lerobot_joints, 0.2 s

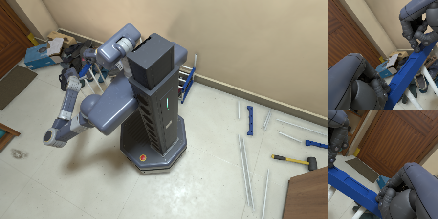R joints -34 34 30 95 15 -68 -26, 593 -18 588, 36 29 -88, 79 41 46, 0, tips 21 44 80, 19 45 124, 6 44 74, -10 40 67, -22 38 60. L joints 53 65 -90 110 23 -48 55, 555 100 585, 41 -21 -89, -86 25 -45, 0, tips 21 -44 80, 18 -45 123, 7 -43 75, -10 -40 66, -23 -39 60. Torso joints 171. Base. Camera -466 295 1586, 35 -33 -88, -75 -66 -5
{"right_j1.pos": -33.8, "right_j2.pos": 33.8, "right_j3.pos": 30.5, "right_j4.pos": 95.4, "right_j5.pos": 14.6, "right_j6.pos": -68.4, "right_j7.pos": -25.9, "right_grip.pos": 0, "right_thumb_x.pos": 21.4, "right_thumb_y.pos": 43.7, "right_thumb_z.pos": 80.4, "right_index_x.pos": 18.8, "right_index_y.pos": 45.0, "right_index_z.pos": 123.6, "right_middle_x.pos": 5.9, "right_middle_y.pos": 43.9, "right_middle_z.pos": 74.5, "right_ring_x.pos": -9.8, "right_ring_y.pos": 39.8, "right_ring_z.pos": 66.6, "right_little_x.pos": -22.1, "right_little_y.pos": 38.3, "right_little_z.pos": 59.8, "left_j1.pos": 52.8, "left_j2.pos": 65.2, "left_j3.pos": -90.4, "left_j4.pos": 109.8, "left_j5.pos": 22.6, "left_j6.pos": -48.0, "left_j7.pos": 54.8, "left_grip.pos": 0, "left_thumb_x.pos": 20.8, "left_thumb_y.pos": -43.6, "left_thumb_z.pos": 80.5, "left_index_x.pos": 17.6, "left_index_y.pos": -45.2, "left_index_z.pos": 123.5, "left_middle_x.pos": 6.6, "left_middle_y.pos": -43.4, "left_middle_z.pos": 74.5, "left_ring_x.pos": -9.8, "left_ring_y.pos": -39.9, "left_ring_z.pos": 65.9, "left_little_x.pos": -22.5, "left_little_y.pos": -38.6, "left_little_z.pos": 59.7, "t1.pos": 170.6, "forward.pos": 0.0, "left.pos": 0.0, "turn_left.pos": 0.0}

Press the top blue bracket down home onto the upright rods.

{"right_j1.pos": -34.1, "right_j2.pos": 32.8, "right_j3.pos": 30.6, "right_j4.pos": 93.1, "right_j5.pos": 14.5, "right_j6.pos": -67.7, "right_j7.pos": -26.3, "right_grip.pos": 0, "right_thumb_x.pos": 21.8, "right_thumb_y.pos": 44.0, "right_thumb_z.pos": 80.3, "right_index_x.pos": 18.1, "right_index_y.pos": 40.8, "right_index_z.pos": 121.4, "right_middle_x.pos": 5.9, "right_middle_y.pos": 43.9, "right_middle_z.pos": 74.4, "right_ring_x.pos": -9.6, "right_ring_y.pos": 39.6, "right_ring_z.pos": 66.6, "right_little_x.pos": -22.1, "right_little_y.pos": 38.3, "right_little_z.pos": 59.7, "left_j1.pos": 51.8, "left_j2.pos": 63.8, "left_j3.pos": -92.0, "left_j4.pos": 107.8, "left_j5.pos": 21.8, "left_j6.pos": -47.6, "left_j7.pos": 54.8, "left_grip.pos": 0, "left_thumb_x.pos": 21.3, "left_thumb_y.pos": -44.2, "left_thumb_z.pos": 81.3, "left_index_x.pos": 17.4, "left_index_y.pos": -42.0, "left_index_z.pos": 122.3, "left_middle_x.pos": 6.6, "left_middle_y.pos": -43.4, "left_middle_z.pos": 74.4, "left_ring_x.pos": -9.8, "left_ring_y.pos": -39.9, "left_ring_z.pos": 66.6, "left_little_x.pos": -22.2, "left_little_y.pos": -38.6, "left_little_z.pos": 59.9, "t1.pos": 167.8, "forward.pos": 0.1, "left.pos": -0.1, "turn_left.pos": 0.0}
